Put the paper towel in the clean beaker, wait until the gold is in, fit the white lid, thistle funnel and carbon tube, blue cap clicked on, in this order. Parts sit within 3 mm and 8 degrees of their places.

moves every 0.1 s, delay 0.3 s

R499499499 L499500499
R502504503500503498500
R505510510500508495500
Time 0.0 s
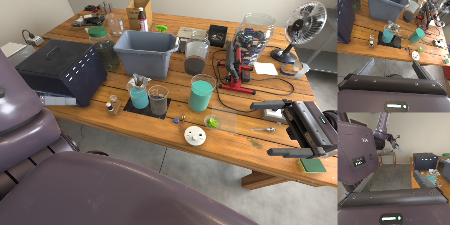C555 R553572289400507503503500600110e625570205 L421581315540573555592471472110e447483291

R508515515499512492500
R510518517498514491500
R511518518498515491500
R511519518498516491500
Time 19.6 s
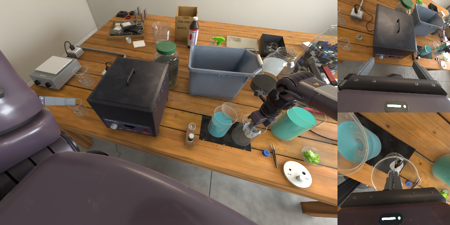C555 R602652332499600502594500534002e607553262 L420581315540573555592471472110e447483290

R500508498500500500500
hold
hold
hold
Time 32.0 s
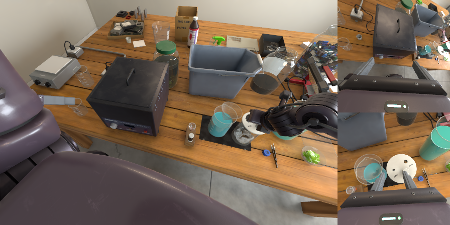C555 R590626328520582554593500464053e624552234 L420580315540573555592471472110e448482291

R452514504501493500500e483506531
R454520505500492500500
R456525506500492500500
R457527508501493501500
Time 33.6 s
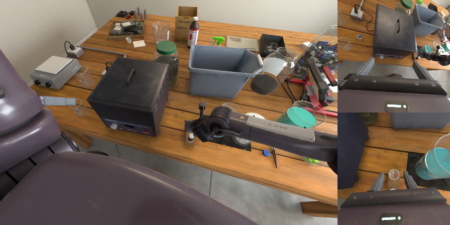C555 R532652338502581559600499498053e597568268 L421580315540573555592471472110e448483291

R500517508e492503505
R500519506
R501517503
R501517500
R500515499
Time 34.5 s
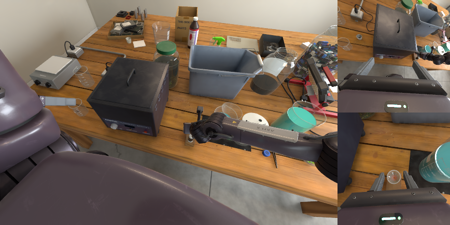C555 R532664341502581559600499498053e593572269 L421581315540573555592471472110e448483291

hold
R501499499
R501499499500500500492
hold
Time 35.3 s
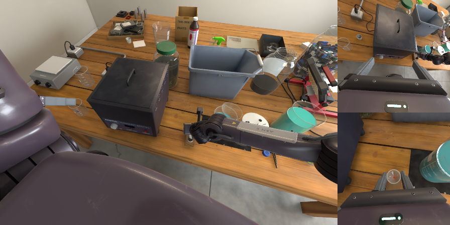C555 R532665341501581559600500498037e593573269 L421581315540573555592471472110e448483291

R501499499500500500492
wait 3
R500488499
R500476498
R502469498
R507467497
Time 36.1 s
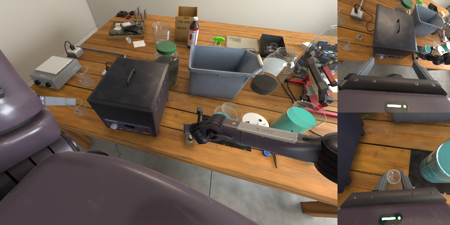C555 R532665341501581559600500498037e594572269 L421581315540573555592471472110e448483291

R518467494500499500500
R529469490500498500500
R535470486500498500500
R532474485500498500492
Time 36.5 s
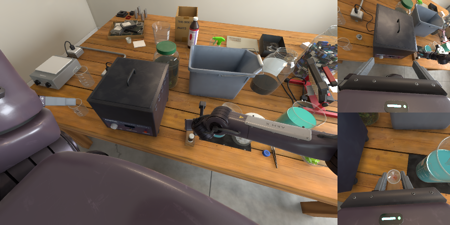C555 R533652341501580559600500498038e597568268 L421581315540573555592471472110e448483291

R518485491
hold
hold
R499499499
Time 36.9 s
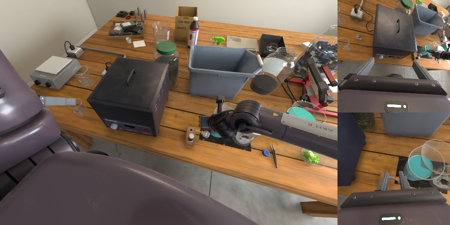C555 R546640336499580559600500501029e610559258 L421581315540573555592471472110e447483291

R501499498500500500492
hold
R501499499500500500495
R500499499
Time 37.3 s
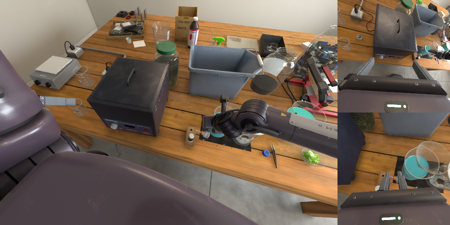C555 R547639335499581559600500502021e611558257 L421581315540573555592471472110e448483291

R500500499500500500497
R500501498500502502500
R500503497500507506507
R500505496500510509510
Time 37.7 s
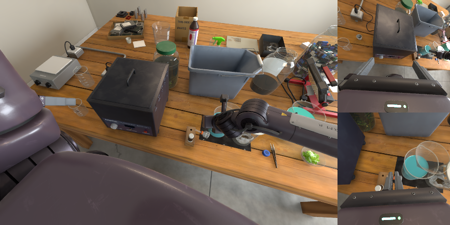C555 R547638335499581559600500502005e611558257 L421581315540573555592471472110e447483291

R501506496499512511500
R501506495499513512515
R501506496499513512500
R500506496499513512510
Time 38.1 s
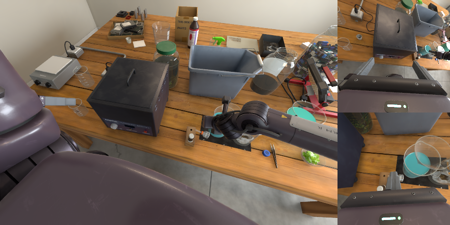C555 R548640335498581559599508493000e612561256 L421581315540573555592471472110e448483291

R500506495499514512500
R500507495499514512506
R500506496499513512500
R500507496499513512505
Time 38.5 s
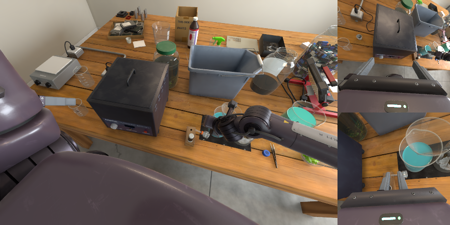C555 R548643333495581558593525473020e613566253 L421581315540573555592471472110e447483291

R501507496499513511500
R501507496499513511504
R500507496499513512500
R501507497499513512503
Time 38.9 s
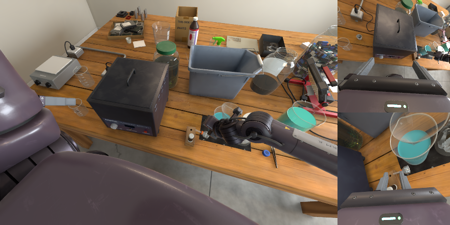C555 R547646332492581558579540454031e614571249 L421581315540573555592471472110e447483291

R502508497499513512500
R501509497499513512500e501507493
R501510498499513512500
R502510498499513511504
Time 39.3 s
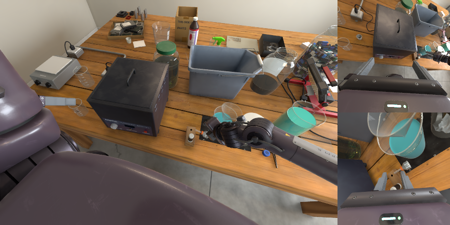C555 R548650331489581558560552439038e615575245 L421581315540573555592471472110e447483291

R502510498499513511500
R502510499499513512500
R502512498499513512500
R503512498499513512500
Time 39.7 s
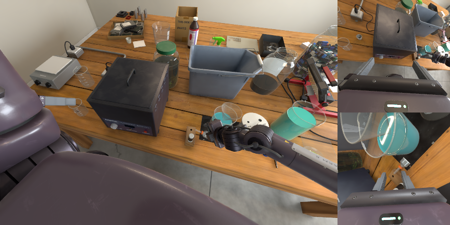C555 R548655330487580559536559428042e615579241 L421581315540573555592471472110e447483291

R503512499499513512500
R503512500499513512500
R503512500499513511500
R503512500499513511500
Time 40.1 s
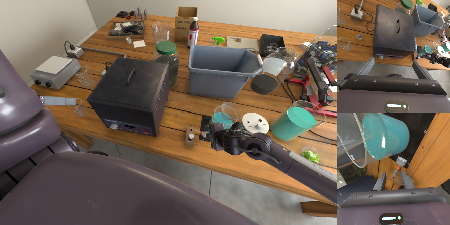C555 R549660330484578560509562422042e615584237 L421581315540573555592471472110e448483291

R503513499499513512500
R502512499499513512500
R503510500499511510500
R502507500500508507500
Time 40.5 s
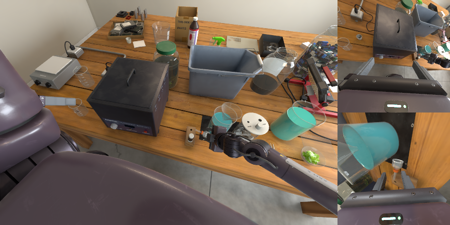C555 R551665331483577562482559422042e614589234 L421581315540573555592471472110e447483291

R501503499500504503500
hold
R500499499
hold
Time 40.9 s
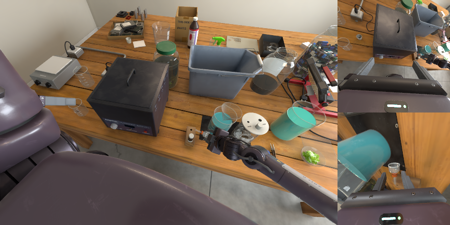C555 R552670331482575564461554426042e612593231 L421581315540573555592471472110e447483291

R499501500
R498505504
R498508506
R498509507
R498509507
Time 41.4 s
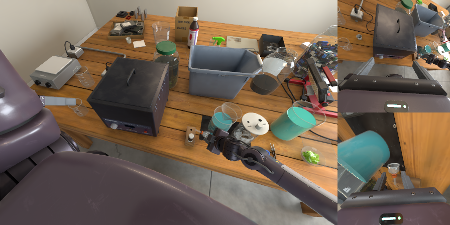C555 R551671331482575564460554426042e612593231 L421581315540573555592471472110e448483291

R499509507500500499500e493502511
R498507505
hold
R500500499
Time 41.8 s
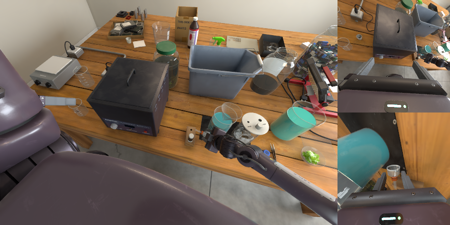C555 R551675335482575564460554426042e609595234 L421581315540573555592471472110e448483291

R501499499500501500491
hold
hold
hold
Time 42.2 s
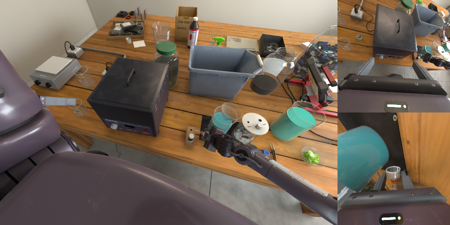C555 R550677336483575564461554426042e608596236 L421581315540573555592471472110e447483291

hold
R500499499500500500491
hold
hold
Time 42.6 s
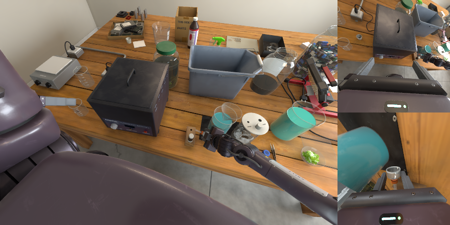C555 R550677336483575564460554426037e607596236 L421581315540573555592471472110e447483291

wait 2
R502491493
R504482487
R505478485501499498500
R504477485501498495500
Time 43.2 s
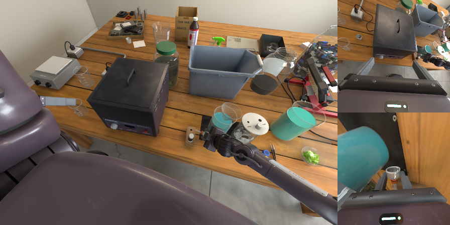C555 R550677336483575564460554426037e607596236 L421581315540573555592471472110e447483291

R504477487500498490500
R505478490500497485500
R504481492501496483500
R503483494501496483500
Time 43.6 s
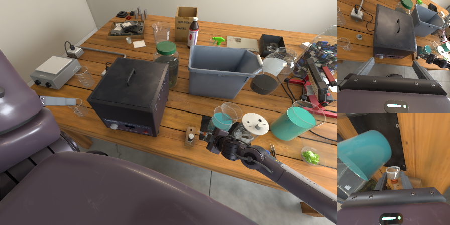C555 R552668331485575564463556426037e612592231 L421581315540573555592471472110e447483291

R503483495501497482500
R504484495501496482500
R505484496501496482500
R506483497502496482500
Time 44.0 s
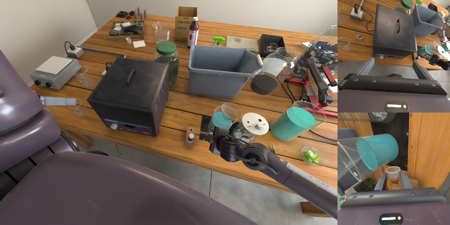C555 R553660327500576564482563425037e614588233 L421581315540573555592471472110e447483291

R508484496501496483500
R509484496501497483500
R510483497501497482500
R511483498501496482500
